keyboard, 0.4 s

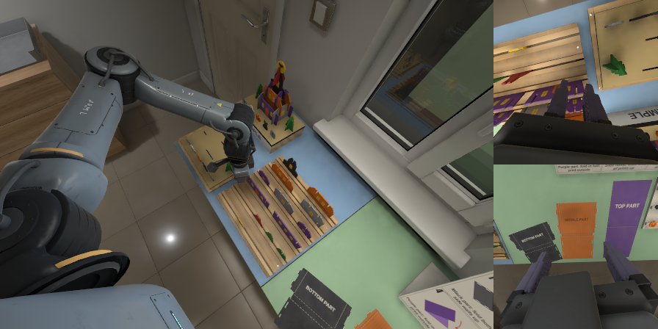R 416 583 -205, 0 100 0, 68 0 -74, 94. L -23 705 315, 0 100 0, -18 0 98, 28. Base. Head 47 63. Camera 837, 0 89 46, 100 0 0

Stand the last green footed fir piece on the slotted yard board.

L> d34 f3 s60 e15
